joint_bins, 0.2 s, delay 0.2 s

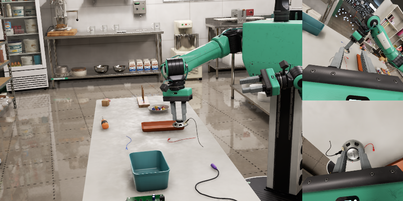R joints 72 23 -61 72 -110 100 27, 718 -149 125, 1 8 -100, 25 -96 -8, 30. L joints 26 19 -14 120 -118 58 9, 604 78 260, 57 -81 -13, -69 -56 46, 42. Torso joints 603. Camera 1933 719 606, -74 -62 -26, -63 77 -4

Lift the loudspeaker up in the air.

130 126 129 126 130 133 157 0 128 118 127 127 115 137 158 98 128
